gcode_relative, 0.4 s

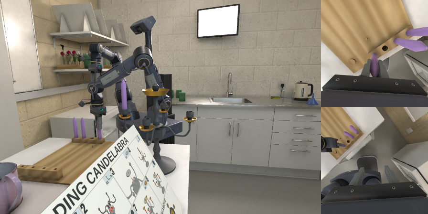R 298 -194 1242, 13 0 -99, -1 -100 0, 60. L 415 48 1007, 0 0 -100, -9 -100 0, 21. Base. Camera 904 1024 1330, -70 -69 -20, -70 72 -1

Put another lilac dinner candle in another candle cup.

T1 G91 G1 X9.6 Y6.0 Z-7.6 A0.1 B0.6 C-0.5 S38.6
T2 G91 G1 X0.0 Y-0.6 Z12.3 A0.0 B0.0 C0.0 S0.3
